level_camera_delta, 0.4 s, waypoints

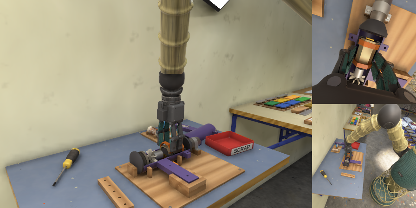R 53 343 780, 0 100 1, 63 1 -78, 53. Base. Camera 411, 0 25 97, 100 -1 0

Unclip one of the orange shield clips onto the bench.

R501488500500500500491 B500500500
